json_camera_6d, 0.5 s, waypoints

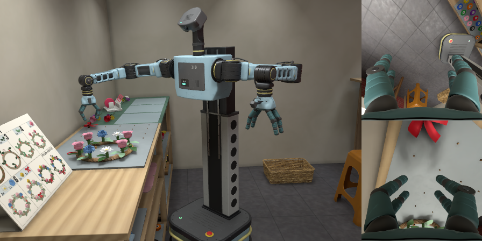R -540 -19 1813, 5 97 25, 89 -16 43, 54, tips 18 -35 131, 19 35 131, -19 35 131, -19 -35 131. L 340 31 1236, 5 97 25, -68 -15 72, 112, tips 19 66 131, 19 -66 131, -19 -66 131, -19 66 131. Base. Camera 513, -5 -97 -25
{"right": {"position": [-0.540, -0.019, 1.813], "rotation": [-0.457, -0.200, 0.867, 0.888, -0.156, 0.432], "gripper": 0.054, "thumb": [0.018, -0.035, 0.131], "index": [0.019, 0.035, 0.131], "middle": [-0.019, 0.035, 0.131], "ring": [-0.019, -0.035, 0.131]}, "left": {"position": [0.340, 0.031, 1.236], "rotation": [-0.730, 0.206, -0.652, -0.682, -0.151, 0.716], "gripper": 0.112, "thumb": [0.019, 0.066, 0.131], "index": [0.019, -0.066, 0.131], "middle": [-0.019, -0.066, 0.131], "ring": [-0.019, 0.066, 0.131]}, "base": [0.000, 0.000, 0.000]}

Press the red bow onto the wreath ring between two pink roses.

{"right": {"position": [-0.603, -0.028, 1.935], "rotation": [-0.007, -0.249, 0.968, 0.999, -0.049, -0.005], "gripper": 0.054, "thumb": [0.018, -0.036, 0.131], "index": [0.019, 0.036, 0.131], "middle": [-0.019, 0.035, 0.131], "ring": [-0.019, -0.035, 0.131]}, "left": {"position": [0.340, 0.031, 1.236], "rotation": [-0.730, 0.205, -0.652, -0.681, -0.151, 0.716], "gripper": 0.112, "thumb": [0.019, 0.066, 0.131], "index": [0.019, -0.066, 0.131], "middle": [-0.019, -0.066, 0.131], "ring": [-0.019, 0.066, 0.131]}, "base": [0.000, 0.000, 0.000]}
